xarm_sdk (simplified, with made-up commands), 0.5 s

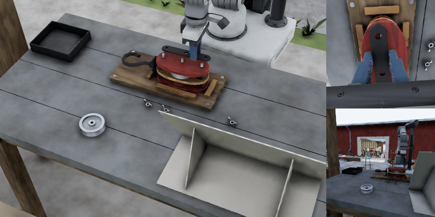R 428 71 971, 0 0 -100, 99 16 0, 25. Base. Camera 1413 615 1932, -56 -39 -73, -53 84 -4
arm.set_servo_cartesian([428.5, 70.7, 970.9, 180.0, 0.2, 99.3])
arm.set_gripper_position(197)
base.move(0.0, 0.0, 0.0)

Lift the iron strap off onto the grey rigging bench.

arm.set_servo_cartesian([352.2, 153.5, 981.4, 180.0, 0.1, 99.4])
arm.set_gripper_position(102)
base.move(-0.2, 0.0, 0.0)
